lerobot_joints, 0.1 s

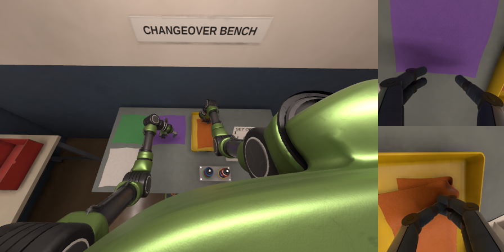R joints 18 16 62 20 -77 91, 527 -374 23, -13 -31 -94, -36 -87 34, 0, tips 0 2 141, 12 1 144, -12 -1 144. L joints -22 15 73 40 -88 89, 495 -26 87, 0 0 -100, -36 -93 0, 54, tips 0 36 146, 12 -35 147, -12 -34 146. Torso joints 820. Base. Head -22 62. Camera 94 -25 957, 43 -17 -88, -37 -93 0
{"right_j1.pos": 17.7, "right_j2.pos": 16.5, "right_j3.pos": 62.1, "right_j4.pos": 20.5, "right_j5.pos": -77.3, "right_j6.pos": 90.7, "right_grip.pos": 0, "right_thumb_x.pos": 0.0, "right_thumb_y.pos": 1.5, "right_thumb_z.pos": 141.5, "right_index_x.pos": 11.5, "right_index_y.pos": 1.4, "right_index_z.pos": 144.2, "right_middle_x.pos": -11.5, "right_middle_y.pos": -0.7, "right_middle_z.pos": 143.9, "left_j1.pos": -22.3, "left_j2.pos": 14.9, "left_j3.pos": 73.4, "left_j4.pos": 40.1, "left_j5.pos": -87.9, "left_j6.pos": 89.4, "left_grip.pos": 43, "left_thumb_x.pos": 0.0, "left_thumb_y.pos": 36.2, "left_thumb_z.pos": 145.7, "left_index_x.pos": 11.5, "left_index_y.pos": -34.9, "left_index_z.pos": 146.9, "left_middle_x.pos": -11.5, "left_middle_y.pos": -34.5, "left_middle_z.pos": 146.4, "t1.pos": 820.1, "forward.pos": 0.0, "left.pos": 0.0, "turn_left.pos": 0.0, "pan.pos": -21.9, "tilt.pos": 62.1}

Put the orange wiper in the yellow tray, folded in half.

{"right_j1.pos": 18.7, "right_j2.pos": 15.0, "right_j3.pos": 65.5, "right_j4.pos": 23.0, "right_j5.pos": -77.1, "right_j6.pos": 89.9, "right_grip.pos": 0, "right_thumb_x.pos": 0.0, "right_thumb_y.pos": -6.5, "right_thumb_z.pos": 142.5, "right_index_x.pos": 11.5, "right_index_y.pos": 6.4, "right_index_z.pos": 144.7, "right_middle_x.pos": -11.5, "right_middle_y.pos": 6.3, "right_middle_z.pos": 144.5, "left_j1.pos": -22.3, "left_j2.pos": 14.8, "left_j3.pos": 73.4, "left_j4.pos": 40.1, "left_j5.pos": -87.9, "left_j6.pos": 89.4, "left_grip.pos": 43, "left_thumb_x.pos": 0.0, "left_thumb_y.pos": 36.4, "left_thumb_z.pos": 145.7, "left_index_x.pos": 11.5, "left_index_y.pos": -35.3, "left_index_z.pos": 147.0, "left_middle_x.pos": -11.5, "left_middle_y.pos": -34.8, "left_middle_z.pos": 146.4, "t1.pos": 820.1, "forward.pos": 0.0, "left.pos": 0.1, "turn_left.pos": 0.0, "pan.pos": -21.9, "tilt.pos": 62.0}
